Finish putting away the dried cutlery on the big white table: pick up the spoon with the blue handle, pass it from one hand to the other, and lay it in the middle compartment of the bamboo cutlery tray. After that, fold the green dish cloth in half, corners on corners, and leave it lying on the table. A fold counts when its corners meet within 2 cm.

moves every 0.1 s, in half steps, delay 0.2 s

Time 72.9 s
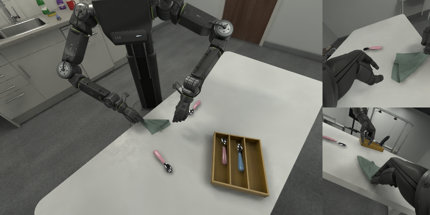C550 R455674376548588501561467428000t512534606i514545606m505538553r492536547l482535542e360615425 L501661364468594510528500596009t513476604i513445606m505464563r492467555l482467550e565589437

L497500503500498500500
L498498502
hold
hold
Rt503525490
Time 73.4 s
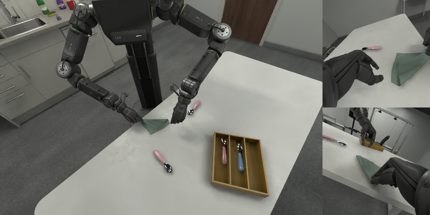C550 R454675376548588501561467428000t512534606i514545606m505538553r492536547l482535542e359615425 L499662364467594509526500596010t513477604i513445606m505464563r492467555l482467550e563591436

Rt502517493i503484493m500499502r500500501l500500501
Rt501501498i501499498m500500505r500499505l501498504
Rt500490498i499509499m500498507l501498506
Rt500489498i499511499m500499507
Rt500489499i498510500m500499503r500498503l500499503
Rt500495500i499505500m500500502r500499503
Ri500501500m500501501l500500502
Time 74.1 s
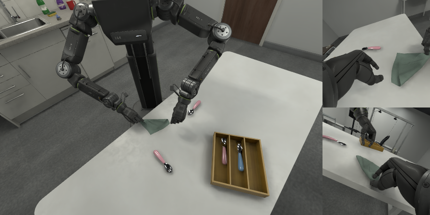C550 R454675376548588501561467428004t513527604i513552605m505536560r492535552l482533548e359615425 L499662364467594509526500596010t513477604i513445606m505464563r492467555l482467550e563591436

Rl500500501
Rt500501500r500500501
R498496502
R500484500501498504500i500499500 L495500505500496500500
R503468495502496508500 L493502508500490498500
R511452485507492515500 L488506511499482496500
